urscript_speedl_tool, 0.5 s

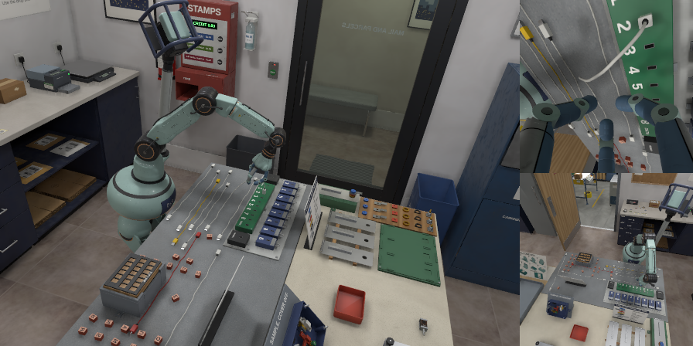R 40 1000 1538, -40 92 -3, 41 15 -90, 26, tips 0 -21 147, 18 11 146, -19 11 147. Base. Camera 2023, 4 53 85, 100 -8 0

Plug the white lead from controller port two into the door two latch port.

speedl(in_tool([-0.108, 0.028, 0.043, 0.02, -0.60, -1.05]), a=5)
rq_move(207)
set_thumb([0.000, 0.000, 0.000])
set_index([0.000, 0.000, 0.000])
set_middle([0.000, 0.000, 0.000])
set_base([0.000, 0.000, 0.000])
